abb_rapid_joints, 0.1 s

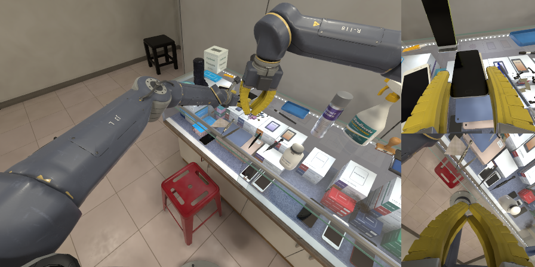R joints 98 29 -89 103 -117 110 -143, 563 -89 1117, 0 6 -100, 4 -100 -6, 0. L joints 82 0 -124 42 -2 0 -67, 894 -96 931, 68 -56 -47, -64 -77 0, 75. Camera 99 11 1484, 68 9 -73, 14 -99 0
T_ROB_R: MoveAbsJ [97.9,29.0,-88.8,103.2,-116.7,109.8,-143.1], vmax, fine, tool0;
T_ROB_R: g_MoveTo 0.0;
T_ROB_L: MoveAbsJ [82.2,-0.3,-124.0,42.2,-2.1,0.0,-66.8], vmax, fine, tool0;
T_ROB_L: g_MoveTo 75.0;

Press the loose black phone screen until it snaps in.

T_ROB_R: g_MoveTo 0.4;
T_ROB_L: MoveAbsJ [81.1,-0.2,-122.8,41.5,-3.0,0.1,-67.5], vmax, fine, tool0;
T_ROB_L: g_MoveTo 59.3;
